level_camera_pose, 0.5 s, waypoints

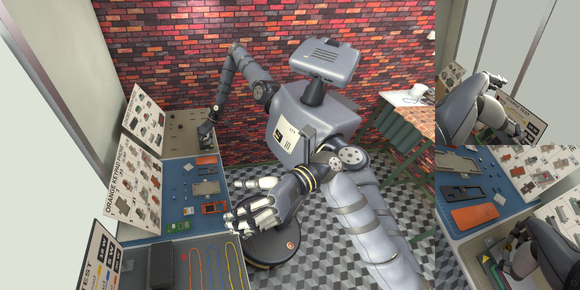R -58 903 896, 0 100 0, -78 0 -63, 7, tips 18 31 107, 18 61 108, 6 45 64, -10 42 57, -22 42 52. L 44 396 220, -92 38 9, 24 35 91, 96, tips 15 12 123, 21 -106 124, 4 -106 125, -13 -107 122, -28 -104 102. Base. Camera 1805, 1 72 69, 100 -1 0
R486726474500600500422500437007t500500500i500500500m500500500r500500500l500500500 L511599305408538509524535591096t500500500i500500500m500500500r500500500l500500500 B500500500

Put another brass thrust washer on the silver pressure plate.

R486726474500600500422500438000t499503498i501495498r500501499l501499500
